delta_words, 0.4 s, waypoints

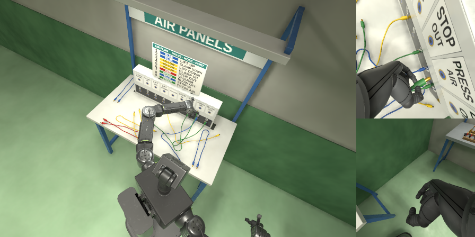R 524 1160 155, -29 78 55, 90 42 -13, 14, tips 14 21 90, 14 58 92, 5 37 62, -8 34 56, -18 33 50. L 278 1206 914, 85 51 11, 52 -81 -27, 3, tips 15 -27 91, 15 -48 93, 5 -38 53, -8 -36 47, -18 -35 43. Base. Camera 2212, 8 81 58, 99 -10 0

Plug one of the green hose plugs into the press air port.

R right 0 close 1i500500500m500500500l500500499 L right 8 down 2 away 13 tipaway 0 close 3t503480487i504519485m500500500r500500500l500500500 B500500500
